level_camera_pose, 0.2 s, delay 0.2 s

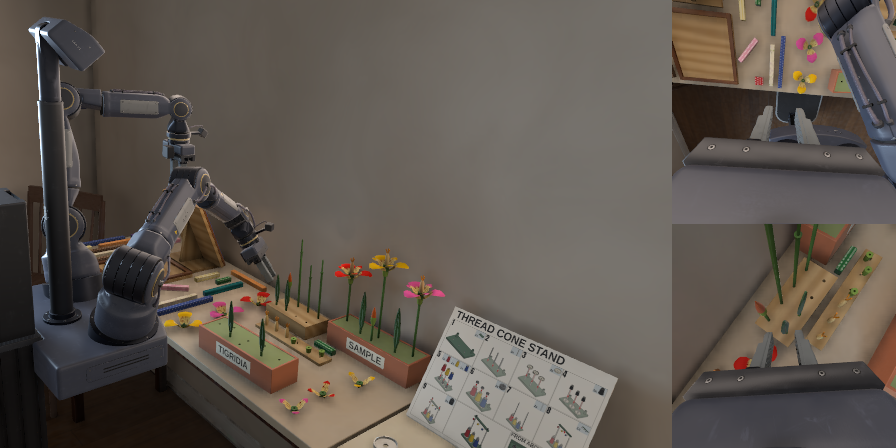R -148 783 1863, 55 83 -7, -13 0 -99, 30. L -439 489 1840, 0 100 0, 69 0 -72, 32. Base. Camera 925, 2 30 95, 100 -8 0
R463696716555583493487500401030 L390622710500600500569500428032 B500500500

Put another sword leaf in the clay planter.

R468703714555583493487500401030 L390622710499600500569500428032
